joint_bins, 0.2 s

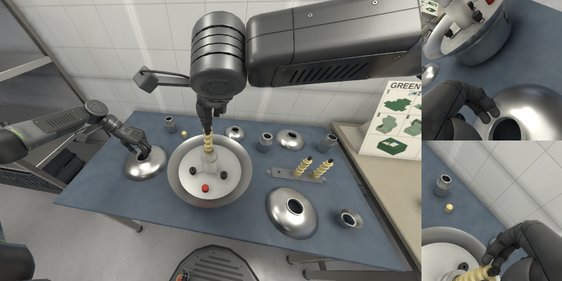R joints 134 10 -97 105 87 -74 85, 432 84 300, -1 1 -100, 97 24 -1, 19, tips 14 30 124, 23 63 125, 6 65 125, -10 43 56, -22 42 51. L joints 100 68 -108 74 135 -74 -96, 472 404 69, 0 -2 -100, 1 100 -2, 38, tips 16 -20 124, 24 -73 126, 6 -74 125, -10 -40 66, -22 -39 59. Torso joints 195. Base. Head 10 39. Camera 150 18 557, 66 13 -74, 17 -98 -2

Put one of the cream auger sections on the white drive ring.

127 128 127 129 126 129 130 11 128 128 128 128 128 128 128 128 128 128 128 128 128 128 128 128 128 128 128 128 128 128 102 128 128 128 128 128 128 128 128 128 128 128 128 128 128 128 128 128 128 128 128 128
